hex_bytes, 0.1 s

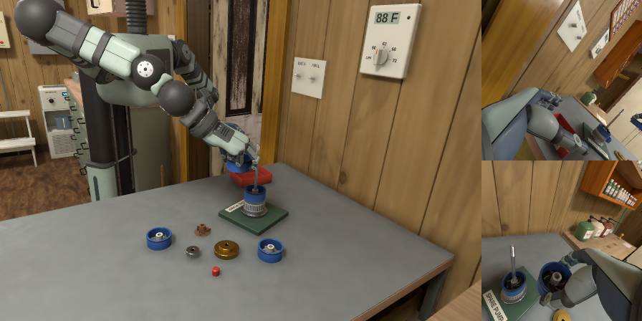R 10 270 674, 21 87 45, 91 -1 -42, 52, tips 12 4 105, 20 68 105, 5 68 105, -8 36 47. L -26 337 1111, 8 3 -100, -100 1 -8, 80, tips 12 7 104, 18 -86 105, 3 -85 105, -10 -86 102. Base. Camera 470, 2 37 93, 100 -4 0

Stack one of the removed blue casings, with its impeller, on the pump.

8F98267E48497F97838998008008008008008008008008008008008008007FF7FB80080080003C800800800800800800800800800800800800800800800
